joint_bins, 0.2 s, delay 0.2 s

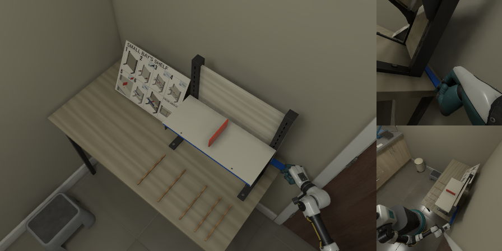R joints 17 26 88 35 -30 2, 623 -372 10, 54 16 -83, 84 -10 53, 0, tips 21 44 81, 17 48 125, 6 43 74, -10 40 66, -23 38 59. Torso joints 278. Base. Camera 257 288 1410, 48 -20 -86, -37 -93 2

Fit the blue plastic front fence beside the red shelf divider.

113 137 139 126 133 140 0 128 128 128 128 128 128 128 128 128 128 128 128 128 128 128 128 128 128 128
